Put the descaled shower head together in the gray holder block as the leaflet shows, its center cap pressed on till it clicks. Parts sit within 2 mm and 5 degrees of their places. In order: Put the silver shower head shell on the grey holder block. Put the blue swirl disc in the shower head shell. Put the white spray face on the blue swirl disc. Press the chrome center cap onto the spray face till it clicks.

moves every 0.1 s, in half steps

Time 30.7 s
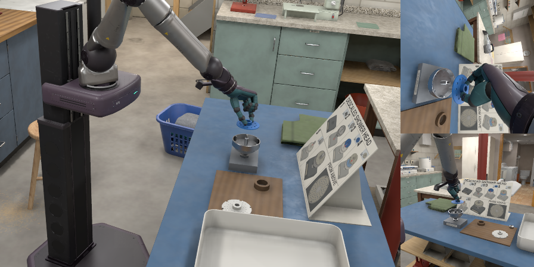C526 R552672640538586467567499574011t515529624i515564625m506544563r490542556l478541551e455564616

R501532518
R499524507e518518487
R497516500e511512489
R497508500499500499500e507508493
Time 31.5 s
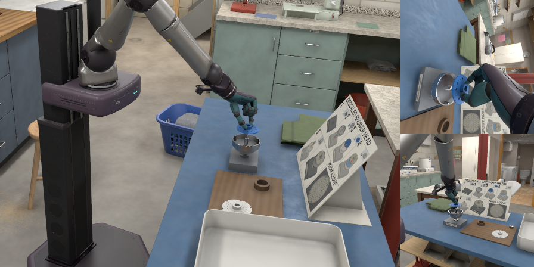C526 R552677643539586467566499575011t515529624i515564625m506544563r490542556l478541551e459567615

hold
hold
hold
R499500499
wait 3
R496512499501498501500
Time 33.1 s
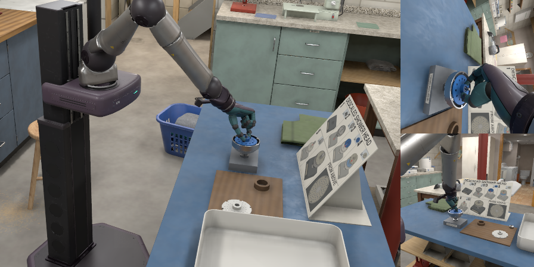C526 R552690643538587469565499576011t514528624i516563625m506545563r490543556l478542551e465576609

R497524500t501512497i501489497
hold
R497506500t501510498
hold
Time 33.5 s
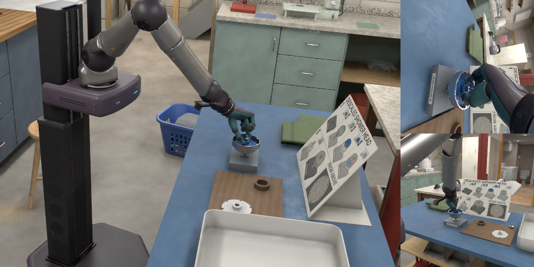C526 R552692642538587469565499576011t514529624i515564625m506545563r490543556l478542551e466579608

hold
Rt501509498i501490497
Rt501508498
Rt501504499i501495499
Rt499500500i501500500
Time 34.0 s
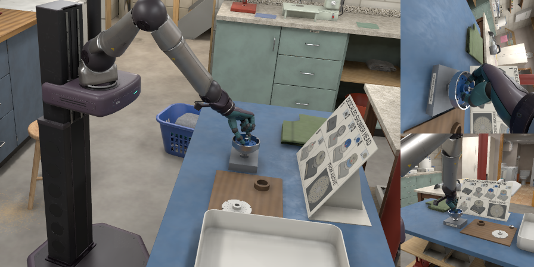C526 R552692643538587469565499576011t514529624i515564625m506545563r490543556l478542551e466579608

Rt500498500i500502500
Rt500496500i500504500
Rt500495500i499505500m500500502r500499502l500499501
Rt501496500m500499505r500500504l500499504
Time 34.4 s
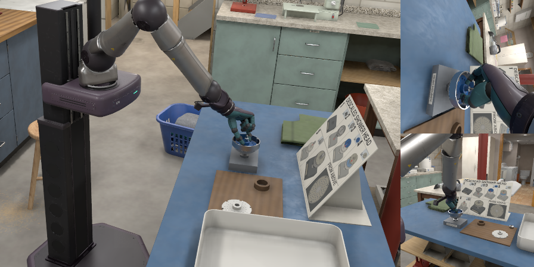C526 R552692643538587469565499576017t514525624i515569625m506545563r490543557l478541551e466579607

Rm500500506r500499504l500499503
Ri500501500l501499505
Rm500499505r500497504
Rr500498504l501499504
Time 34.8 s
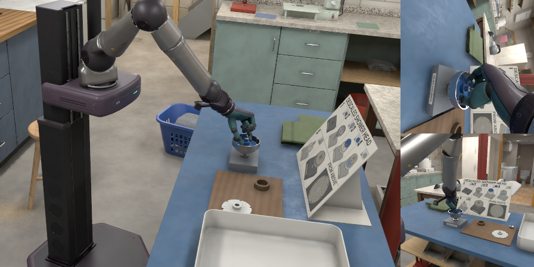C526 R552692643538587469565499576020t515523624i515571625m506544570r490541562l479540557e466579608

Rm500499504r500499504l500500502
hold
Rl500500501
hold
R499496499
R500482500
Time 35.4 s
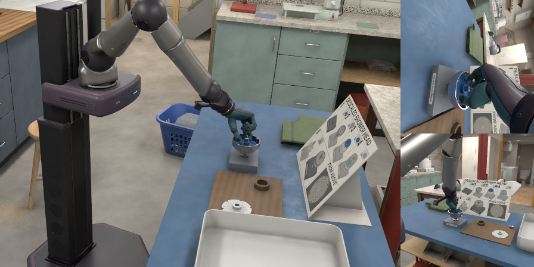C526 R552692643538587469565499576020t515523624i515571625m506543574r490540566l479539560e466579608

R499464499
R499440499
R496428493t500497500i500502500
R493432470
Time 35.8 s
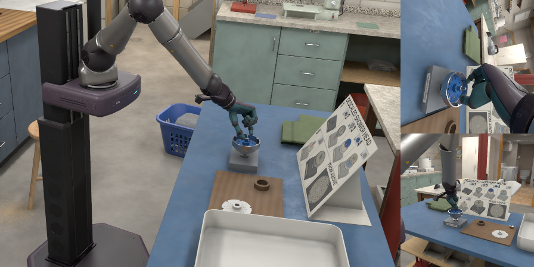C526 R552684642538587469565499576021t515522624i515572625m506543574r490540566l479539560e462573610

R489450443500504500500
R485474408500510500500
R480496381499514501500
R479512363499516501500
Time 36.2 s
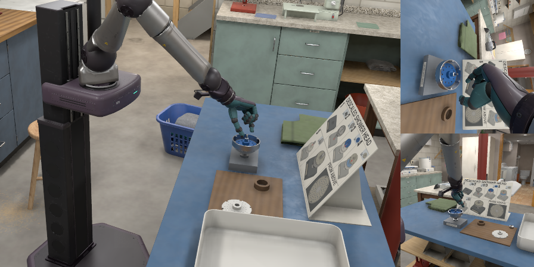C526 R550678629537587467568499573024t515520624i515573625m506543574r490540566l479539560e453570607

R478522353500516500500
R476528349500516500500
R475528347500516500500
R476528349500516500500
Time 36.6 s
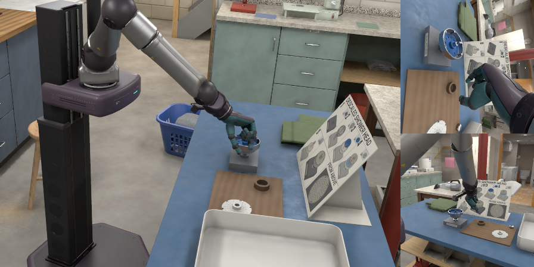C526 R546683604533587464575499566024t515520624i515573625m506543574r490540566l479539560e445578596

R478528350499516501500
R478532353499518501500e472548460
R479538363499518501500e479550465
R482548385500514500500e485558465
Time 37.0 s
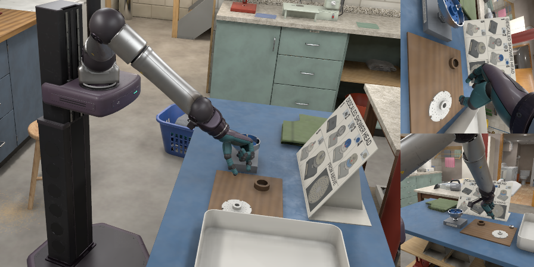C526 R543688579529587460581500559024t515520624i515573625m506543574r490540566l479539560e439586588

R485556411499510499500e490562465
R490558445
R493552473
R497536492
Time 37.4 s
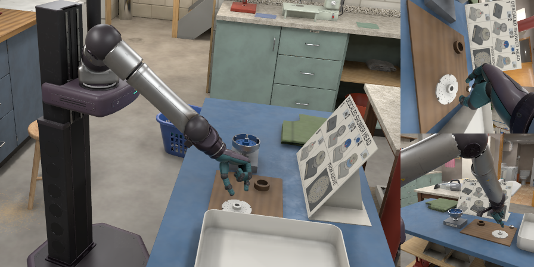C526 R541698567527587459583500555024t515520624i515573625m506543574r490540566l479539560e438596583

R499522499
R499510501
R499506504
hold
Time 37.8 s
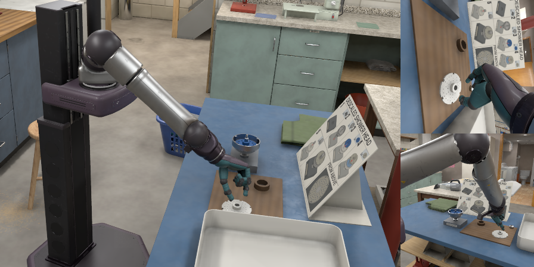C526 R541701567527587459583500555024t515520624i515573625m506543574r490540566l479539560e438599582

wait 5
R500498503
hold
hold
R499510501501500501500
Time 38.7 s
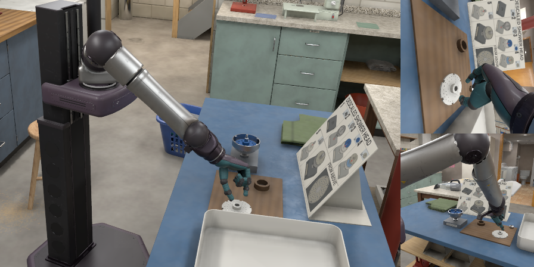C526 R541701567527587459583500555024t515520624i515573625m506543574r490540566l479539560e438599582

R499522501
R499532501
R497534500
R497532500
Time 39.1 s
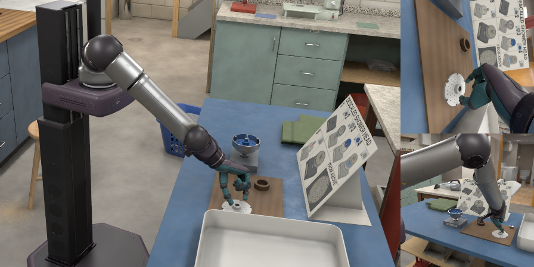C526 R541706567527587459583500555024t515520624i515573625m506543574r490540566l479539560e439602581

R499528501
R499518501
hold
hold
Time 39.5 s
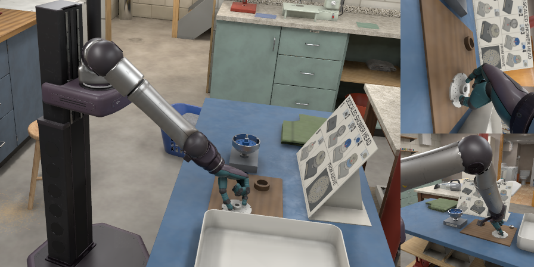C526 R541709567527587459583500555024t515520624i515573625m506543574r490540566l479539560e439605580

Rt500506500i500495500
Rt500511500
Rt500505500i500494500
Rt500499500i500494500
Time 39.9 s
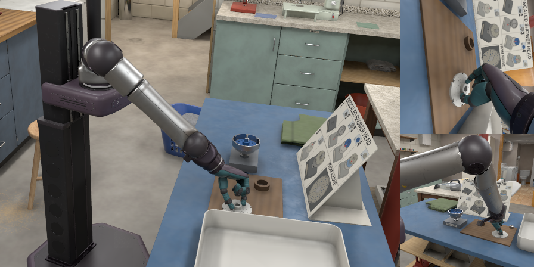C526 R541709567527587459583500555015t514526624i515570626m506543574r490540566l479539560e439605579

Ri500494500
Rt501513497i502487497m500500499r500500499l500500499
Rt503527492i504476491m500500497r500500497l500500497
Rt503529490i505475489l501500497
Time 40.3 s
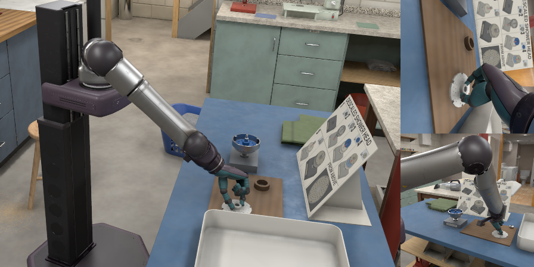C526 R541709567527587459583500555011t515528624i515564625m506544573r490540564l478539558e439605579

R499496501t502520494i503483494m500500497r500500497l501501497
R499486501t501514497i500490497m500500497r500500497l501501497
R499476501t501517496i499488496m500500497r500500497
R499464501t502511497i500492497m500500497r500500497l500500498
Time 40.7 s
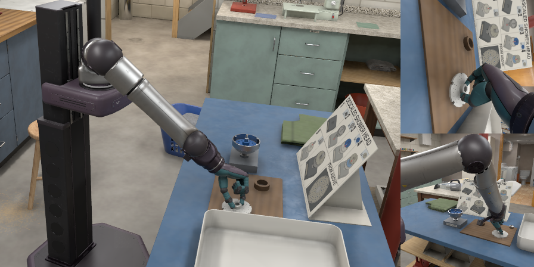C526 R541708567527587459583500555011t514528624i515564625m506544569r490540560l479540555e439604580

R499464504t502510498i501492498m500500497r500501497l500500498
R499474504t502508498i501493498m500500497l500500498
Rm500500497l500501498
Rr499501499
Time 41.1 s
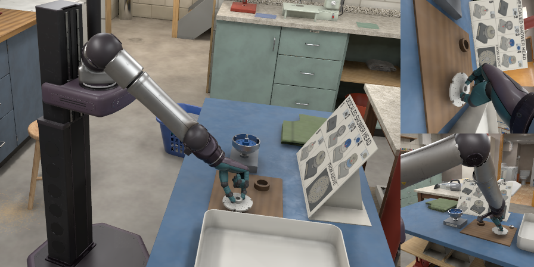C526 R541703567527587459583500555012t515528624i515565625m507544565r491541557l479540552e438600581

Rm500501498
Rt501509498i501492498r500501499l500501499
hold
R499490501r500501499
R500474506r499501499
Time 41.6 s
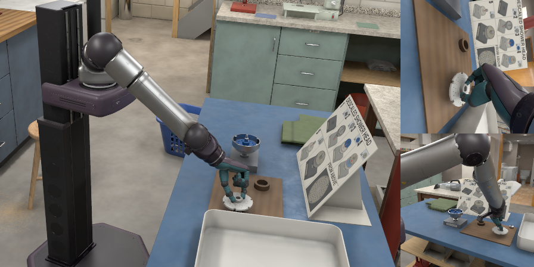C526 R541703567527587459583500555012t515528624i515565625m507545563r490542556l478542551e438600581

R500450511500498500500
R500424517
R503406534500496500500
R507398555500496500500
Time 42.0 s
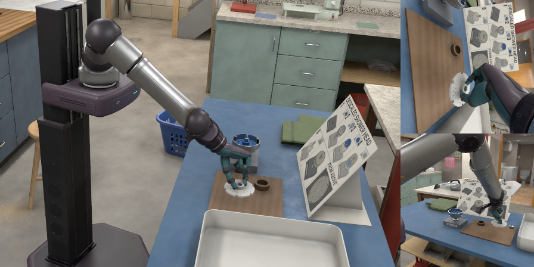C526 R541690570527587460582500557012t515528624i515565625m507545563r490543556l478542551e437591585

R513406586499494501500
R515418612499494501500
R518432632499492501500
R517446641499492501500
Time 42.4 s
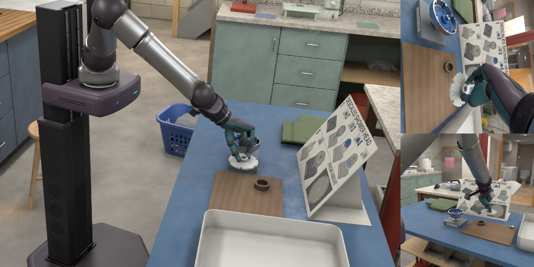C526 R544677589528587460580501560012t515528624i515565625m507545563r490543556l478542551e440576595

R518456646499492499500
R520462647499494499500
R521464649500494500500
R520466650499494501500
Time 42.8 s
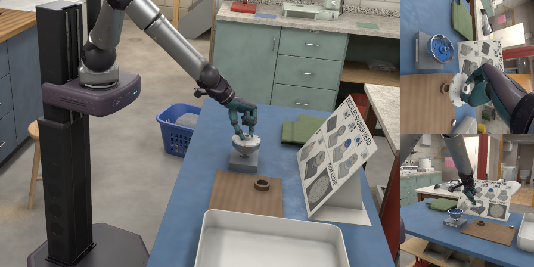C526 R548671613530587461578501563012t515528624i515565625m507545563r490543556l478542551e447565608

R518470646499494501500
R517474636500494500500
R514488619500494500500
R511504596
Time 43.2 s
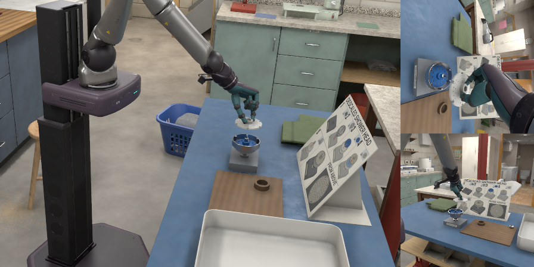C526 R551667636531587461576502565012t515528624i515565625m507545563r490543556l478542551e454558625

R507520569
R503532540500498500500
R500534517
R499526504
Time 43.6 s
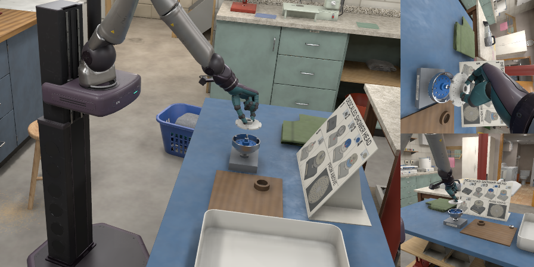C526 R552673643531587462575502566012t515528624i515565625m507545563r490543556l478542551e460558630

R497514500
R497508500
hold
hold
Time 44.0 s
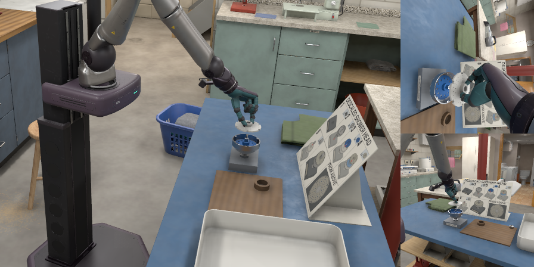C526 R552674643531587462575502566012t515528624i515565625m507545563r490543556l478542551e461560629

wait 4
R497498497
hold
hold
hold
R496512499
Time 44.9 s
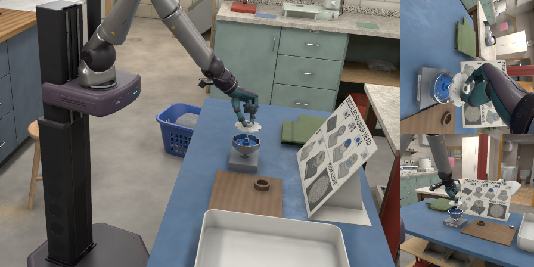C526 R552674643531587462575502566012t515528624i515565625m507545563r490543556l478542551e461560629

R496524499e513518482
R496536499t500510497r500501500
R497538500
R497538500
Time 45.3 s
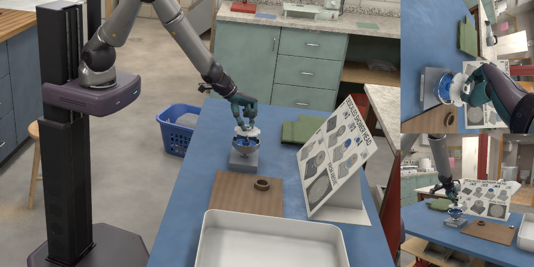C526 R552679642531587462575502566012t514528624i515565625m507545563r490543556l478542551e464563626

R497536500
R497532500t502511497i502491498
R497530500
R497524500
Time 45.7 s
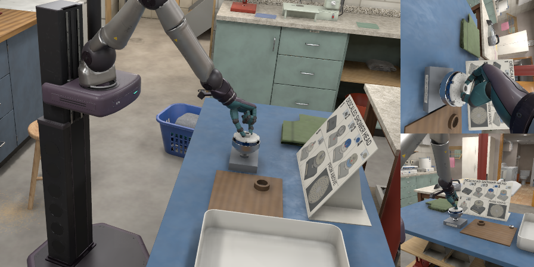C526 R552685643531587462575502566011t514529624i516565625m507545563r490543556l478542551e467567624

R497520500
Ri501490497
hold
hold
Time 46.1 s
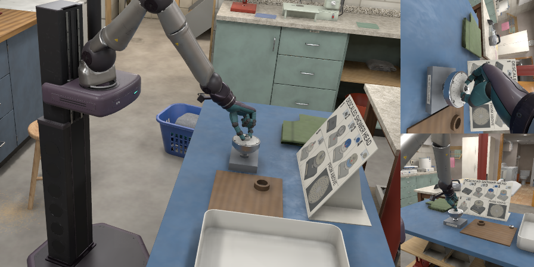C526 R552688643531587462575502566011t514529624i516566625m507545563r490543556l478542551e469569622

hold
Rt502508498i501492498
Rt500503499i500497499
Rt500499500i500501500
Rt500497500i500503500
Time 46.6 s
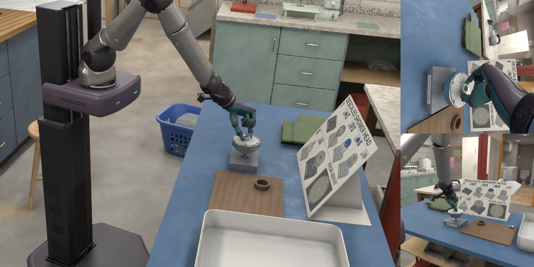C526 R552688643531587462575502566013t514528624i515567625m507545563r490543556l478542551e469569622

Rt500495500i500504500
hold
Rt500497500i500502500m500499504r500498504l500499503
Ri500502500m500498507r500499503
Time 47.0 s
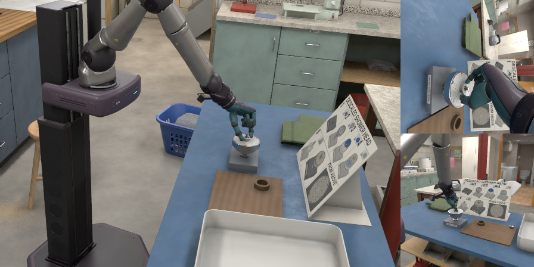C526 R552688643531587462575502566019t514523624i515570625m507544564r490542557l478542552e469569622

Rt501499500m500498507r500498506l501498506
Rm500500506r500500504l500499503
Rm500501504r500500504l500500503
Rm500501503r500500502l500500502
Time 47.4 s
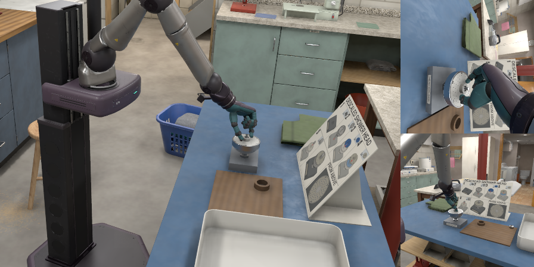C526 R552688643531587462575502566020t515522624i515572625m507543572r490541563l478540557e469569622

Rr500500502
Rr500500502
Rl501500501
R499490499r500499501
R499476499
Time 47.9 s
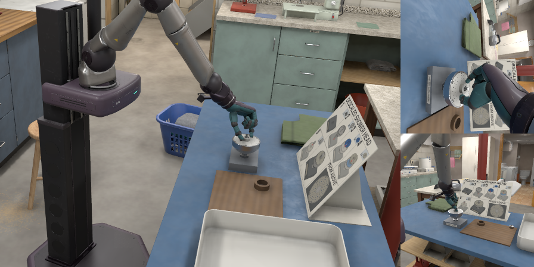C526 R552687642531587462575502566021t515522624i515572625m507543574r490541566l479540559e469569623

R499458496l500499501
R499444487
R504444465501502499500t500498500i500502500
R510458434501506499500
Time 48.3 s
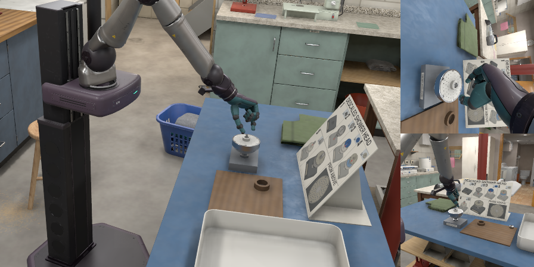C526 R552679639531587462575502566022t515521624i515573625m507543574r490540566l478539560e464564624

R517480401500508497500
R521500374499510499500
R524514360499510499500
R526522353499512499500
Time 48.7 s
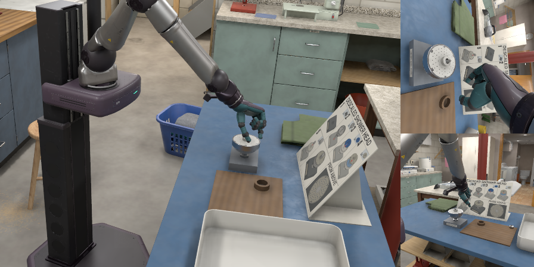C526 R556679619530587460579502562023t515521624i515574625m507543574r490540566l478539560e460568615

R524526352500512497500
R526526350500512497500
R526526350500510497500
R527524352499510499500
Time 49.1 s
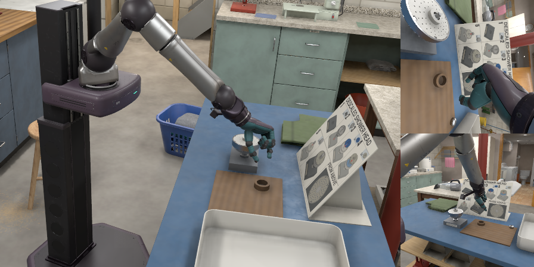C526 R561684594528586458583501556023t515520624i515574625m507543574r490540566l478539560e459578602

R526526353499512499500
R526526353499512499500e509574455
R524528357500512497500e511578460
R523532364500512497500e516582465
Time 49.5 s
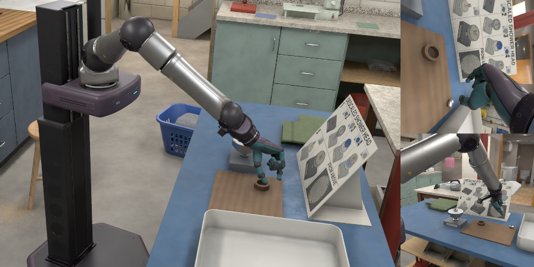C526 R566689569526586456586500550023t515520624i515574625m507543574r490540566l478539560e459591594

R521540383500510497500
R517550407
R511554435499504499500
R504552465
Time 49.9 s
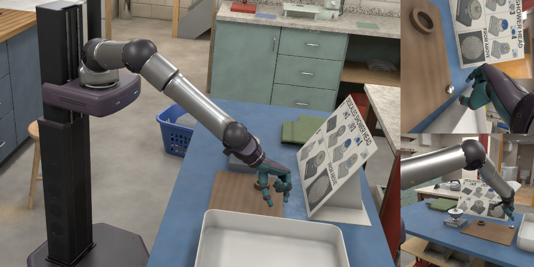C526 R569697553524586455588500547023t515520624i515574625m507543574r490540566l478539560e462605589

R501542487
R500528497
R500516500
R499508501
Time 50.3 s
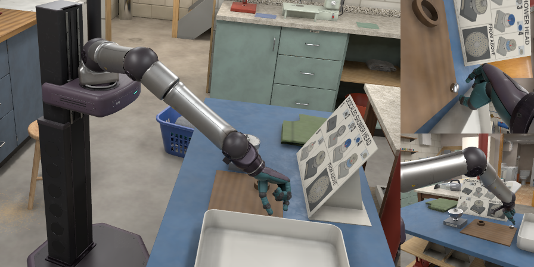C526 R569702552524586455588500547023t515520624i515574625m507543574r490540566l478539560e463610588

hold
R499500501
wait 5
R499498504
hold
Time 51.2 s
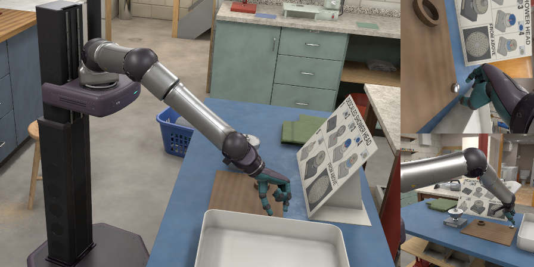C526 R569703552524586455588500547023t515520624i515574625m507543574r490540566l478539560e463611588

hold
hold
hold
R500508500
R501520499497500500500
